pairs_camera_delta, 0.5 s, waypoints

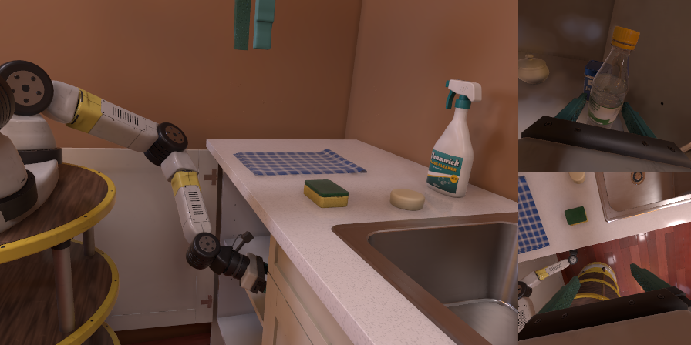R -13 -207 603, -7 96 28, 29 29 -91, 110. L 88 312 1025, 89 42 17, 5 28 -96, 77. Camera 1191, 6 -96 -28

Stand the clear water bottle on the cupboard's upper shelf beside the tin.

R: position x=+0 y=+0 z=+0 | L: position x=-100 y=-14 z=-10 rotation rx=+0.0 ry=-0.1 rz=+0.0 grip=+8
